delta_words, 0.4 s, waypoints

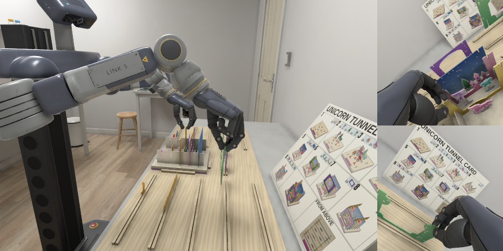R 87 195 488, 6 100 -1, 99 -6 -14, 0, tips 15 41 124, 24 54 126, 6 54 125, -10 42 56, -22 41 51. L -9 271 880, 11 99 -5, -98 12 18, 10, tips 15 -34 124, 24 -58 125, 7 -59 125, -10 -42 57, -22 -41 52. Base. Camera 1197, 0 29 96, 100 -1 0

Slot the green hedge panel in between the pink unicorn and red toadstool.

R left 65 up 53 away 114 tipaway 0t501511496i498493497m500496498r500500501l500500500 L right 3 up 14 away 20 tipleft 1 open 3t500502500i500498500m500498500r500502508l500501507 B500500500
